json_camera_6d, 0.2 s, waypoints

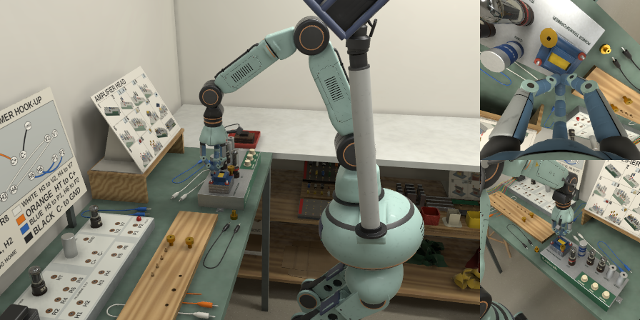R -84 20 1541, 1 91 42, -18 42 -89, 0, tips 0 -7 147, 6 4 148, -7 4 147. Base. Camera 1668, -1 -91 -42
{"arm": {"position": [-0.084, 0.020, 1.541], "rotation": [0.984, 0.063, -0.164, -0.175, 0.420, -0.890], "gripper": 0.000, "thumb": [0.000, -0.007, 0.147], "index": [0.006, 0.004, 0.148], "middle": [-0.007, 0.004, 0.147]}, "base": [0.000, 0.000, 0.000]}

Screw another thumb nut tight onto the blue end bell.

{"arm": {"position": [-0.064, 0.035, 1.510], "rotation": [0.995, -0.055, 0.088, 0.103, 0.421, -0.901], "gripper": 0.023, "thumb": [0.000, -0.022, 0.146], "index": [0.019, 0.011, 0.147], "middle": [-0.018, 0.010, 0.146]}, "base": [0.000, 0.000, 0.000]}
